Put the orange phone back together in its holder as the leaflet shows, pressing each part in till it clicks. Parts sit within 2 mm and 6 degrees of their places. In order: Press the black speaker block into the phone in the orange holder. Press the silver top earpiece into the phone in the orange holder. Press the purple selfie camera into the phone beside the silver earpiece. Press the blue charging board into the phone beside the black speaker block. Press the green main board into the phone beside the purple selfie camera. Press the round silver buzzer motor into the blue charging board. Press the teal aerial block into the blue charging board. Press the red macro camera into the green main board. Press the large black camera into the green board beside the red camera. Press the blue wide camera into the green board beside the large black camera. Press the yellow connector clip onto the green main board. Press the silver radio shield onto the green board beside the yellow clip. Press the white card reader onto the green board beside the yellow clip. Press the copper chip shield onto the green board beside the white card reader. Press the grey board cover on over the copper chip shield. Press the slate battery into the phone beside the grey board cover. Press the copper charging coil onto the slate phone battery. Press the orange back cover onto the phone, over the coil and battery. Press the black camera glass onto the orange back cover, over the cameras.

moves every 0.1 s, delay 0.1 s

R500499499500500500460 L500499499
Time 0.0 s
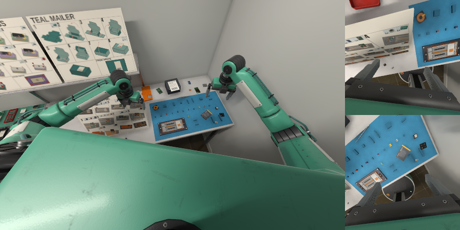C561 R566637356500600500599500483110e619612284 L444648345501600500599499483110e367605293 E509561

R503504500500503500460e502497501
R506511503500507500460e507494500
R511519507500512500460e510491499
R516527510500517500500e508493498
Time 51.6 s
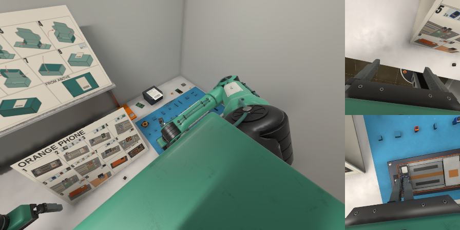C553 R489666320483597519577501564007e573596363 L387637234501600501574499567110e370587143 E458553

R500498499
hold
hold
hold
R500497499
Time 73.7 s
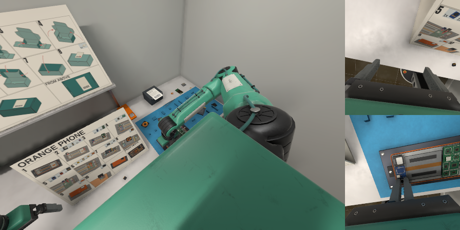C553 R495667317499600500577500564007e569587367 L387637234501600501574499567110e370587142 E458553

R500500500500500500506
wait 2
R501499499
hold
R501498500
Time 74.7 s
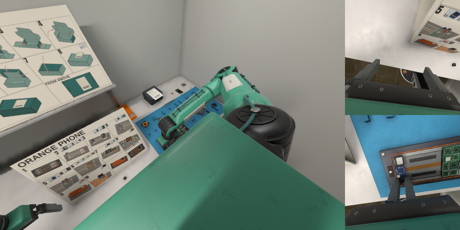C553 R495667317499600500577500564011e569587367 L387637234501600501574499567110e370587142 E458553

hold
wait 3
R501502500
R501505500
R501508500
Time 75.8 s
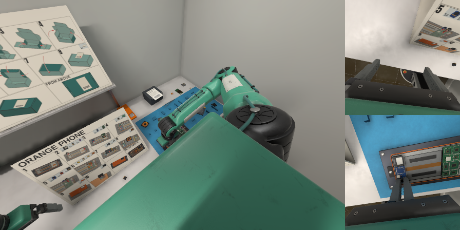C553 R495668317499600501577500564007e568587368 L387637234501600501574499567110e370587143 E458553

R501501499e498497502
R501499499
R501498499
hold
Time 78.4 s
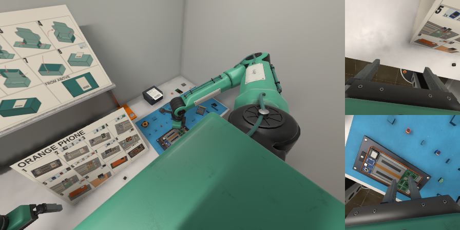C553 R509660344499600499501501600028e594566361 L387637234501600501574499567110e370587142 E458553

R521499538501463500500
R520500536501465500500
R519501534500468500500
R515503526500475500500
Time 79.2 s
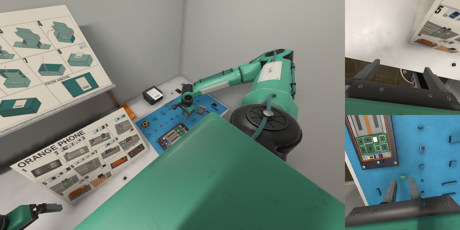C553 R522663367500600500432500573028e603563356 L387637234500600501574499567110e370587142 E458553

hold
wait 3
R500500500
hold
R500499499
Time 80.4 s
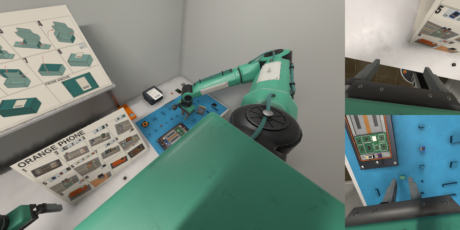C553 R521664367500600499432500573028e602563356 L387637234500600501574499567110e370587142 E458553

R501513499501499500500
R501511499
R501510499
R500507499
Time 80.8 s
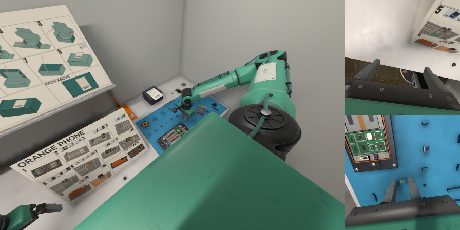C553 R522670367500600500431500573028e600565358 L387637234500600501574499567110e370587142 E458553

R500503499
hold
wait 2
R500499500
R500499501500500500472
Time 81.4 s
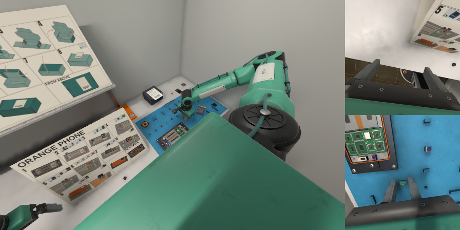C553 R522672367500600500431500573028e599566358 L387637234500600501574499567110e370587142 E458553

hold
hold
hold
R501497499
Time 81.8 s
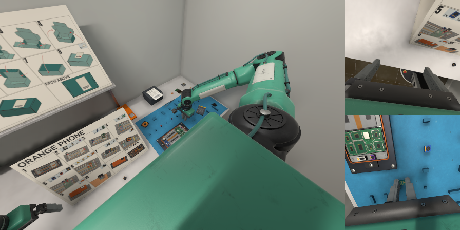C553 R521672367500600500431500573015e599566358 L387637234500600501574499567110e370587142 E458553

R501490499
R499482497500502500500
R493477488500511500500
R486476479500521500500
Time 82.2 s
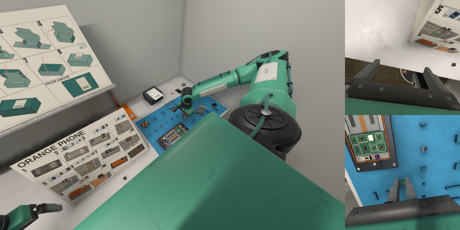C553 R521666366500600500434500575015e601564357 L387637234500600501574499567110e370587142 E458553

R480483471500529500500e489499508
R476491466500535500500e479503513
R475496465499537500500
R476499464499537500500
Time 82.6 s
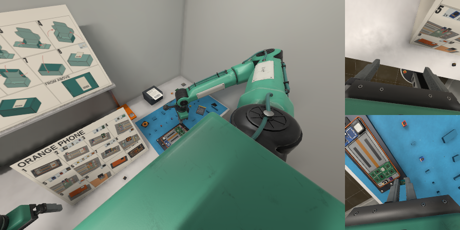C553 R510660351500600500482500598015e594565361 L387637234501600501574499567110e370587142 E458553

R476499463500537500500
R476499464500537500500
R475500463500538500500
R475501464500538501500e464518511
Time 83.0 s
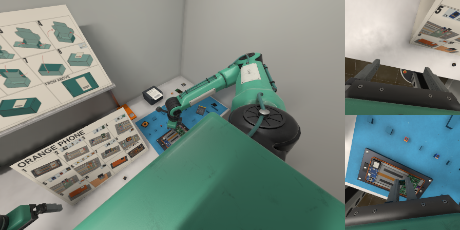C553 R501660338500600500531500595015e585570366 L387637234500600501574499567110e370587142 E458553

R477503467500535501500
R481505471499530500500
R488509480500520500500
R494511489500511500500
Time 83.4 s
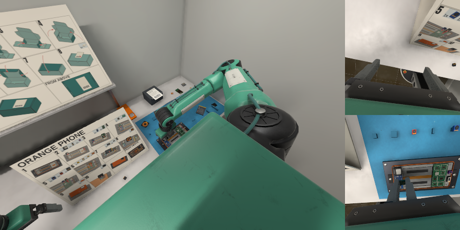C553 R491662323500600500574500567015e568581369 L387637234501600501574499567110e370587142 E458553

R498506496500505501500
R500501499
hold
hold
hold
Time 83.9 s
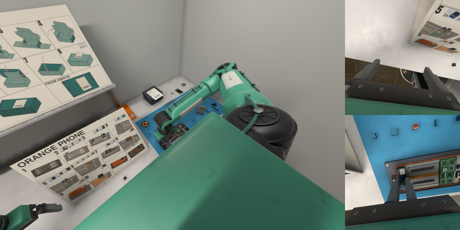C553 R490664322499600500577500564015e566583369 L387637234501600501574499567110e370587142 E458553

hold
R502500500
hold
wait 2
R501503500500501500500
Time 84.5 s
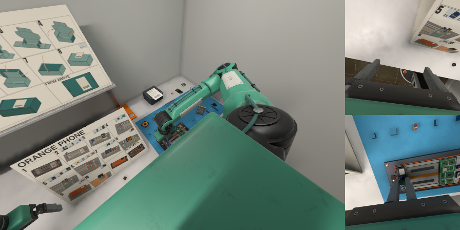C553 R490664322499600500577500564015e567583369 L387637234501600501574499567110e370587142 E458553

R501507500
R500508500500501500500
R500508500
R501508499
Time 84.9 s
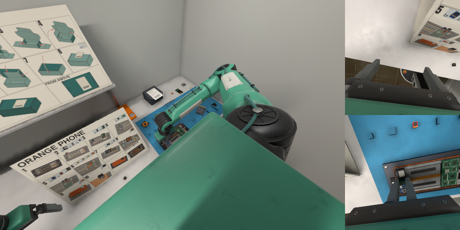C553 R490667323500600500578500563015e566585369 L387637234501600501574499567110e370587142 E458553

R501509500
R501510500
hold
hold
hold
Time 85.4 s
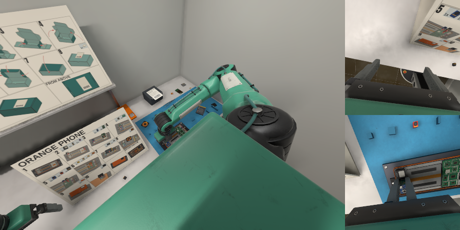C553 R490668323500600500578500563015e566585369 L387637234501600501574499567110e370587143 E458553

R501505500
R501500500
R501499500
R501498500500500500500
hold
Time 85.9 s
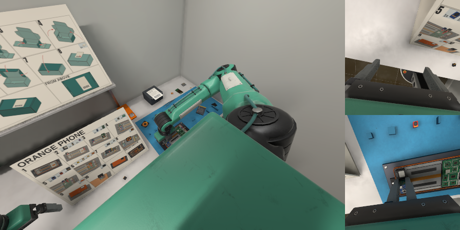C553 R490667322500600500578500563015e567585368 L387637234501600501574499567110e370587142 E458553

hold
hold
R501498500500500500510
R501498500500500500505
hold
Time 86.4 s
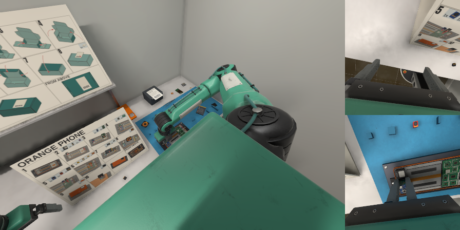C553 R490667323500600500578500563024e567585368 L387637234501600501574499567110e370587142 E458553

hold
R501495499
R500488499e499492503
R499485504500493500500
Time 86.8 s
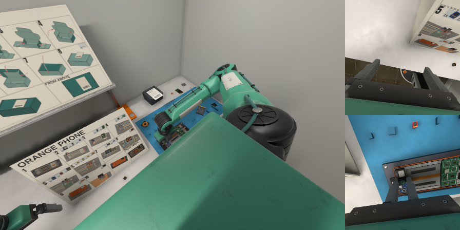C553 R490666323500600500578500563020e567584369 L387637234501600501574499567110e370587142 E458553

R497486511500482500500
R495489517500474500500
R494493520500469500500
R494495521500465500500
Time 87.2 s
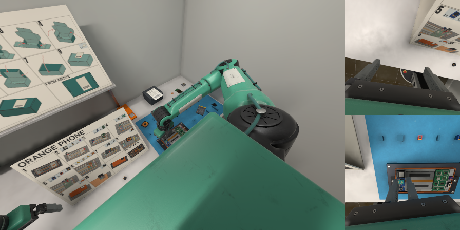C553 R488660328500600500556500583020e567577370 L387637234501600501574499567110e370587142 E458553

R494496521500465500500e497485504
R494497521500465500500e495485504
R493497522500465501500
R493498522500465501500
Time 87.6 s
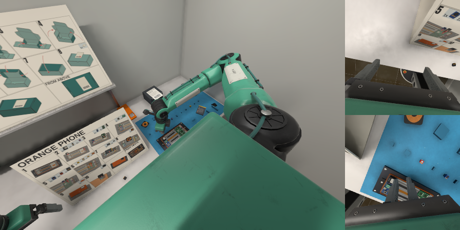C553 R485659338500600499505501600020e566571372 L387637234501600501574499567110e370587142 E458553

R494499521501465500500
R494499520501466500500
R494500519500468500500
R496502516500475500500e495494502
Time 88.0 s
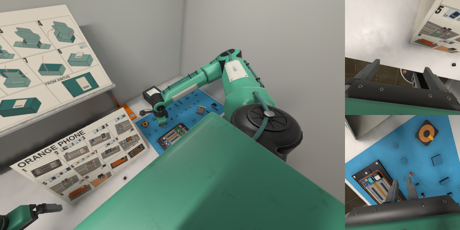C553 R482659347500600500454500589020e565569372 L387637234501600501574499567110e370587142 E458553

R498505510500484501500
R499505504501492501500
R500502501501497500500
hold
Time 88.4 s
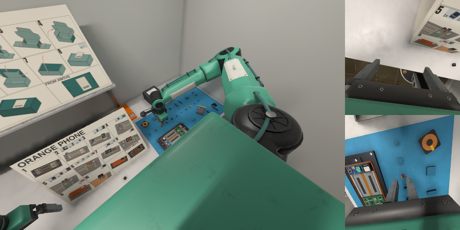C553 R481661351499600500436500577020e564568373 L387637234501600501574499567110e370587142 E458553

hold
R501506500
R501513500
R501514499
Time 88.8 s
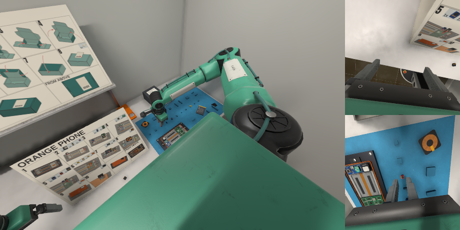C553 R481662351500600500436500577020e563569373 L387637234501600501574499567110e370587142 E458553

R501512499
R501511500
R501509499
R501505499
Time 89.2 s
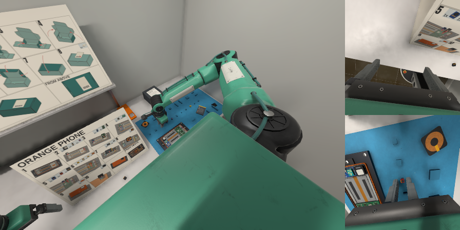C553 R481668351500600500436500577020e562572372 L387637234501600501574499567110e370587142 E458553

hold
hold
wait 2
R500498499500500500480
hold
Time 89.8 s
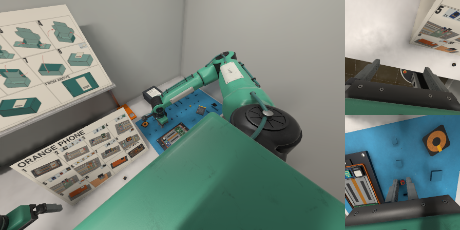C553 R481669351500600500436500577020e562572372 L387637234501600501574499567110e370587142 E458553

hold
hold
R501498500
R501491500
R504483499
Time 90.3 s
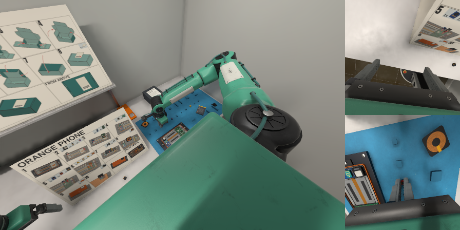C553 R481669351500600500436500577008e562572372 L387637234501600501574499567110e370587142 E458553

R518479495
R534480491e534486494
R547488488e545488489
R554496487e551491484
